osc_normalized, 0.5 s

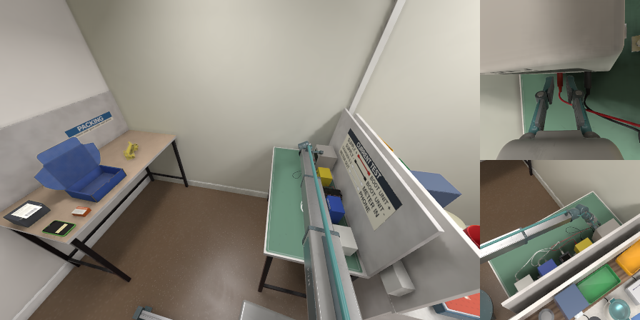R 1188 -69 57, 48 -44 -76, -86 -7 -50, 22. Base. Camera 37 195 877, 74 23 -63, 29 -96 0

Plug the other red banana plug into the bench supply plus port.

[-0.390, 0.204, 0.217, -0.039, 0.057, -0.012, -0.31, 0.000, 0.000, 0.000]
